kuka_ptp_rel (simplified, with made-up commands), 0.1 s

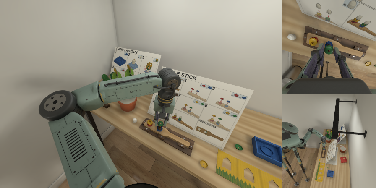R joints -49 99 77 124 -105 -96 -62, 597 -99 86, 0 0 -100, -26 -97 0, 29. Torso joints 603. Base. Camera 242 0 544, 78 0 -62, 0 -100 0

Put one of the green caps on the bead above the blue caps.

PTP_REL {A1 -0.01, A2 -0.12, A3 0.18, A4 0.06, A5 0.20, A6 0.09, A7 0.00}
GRIP(19.7)
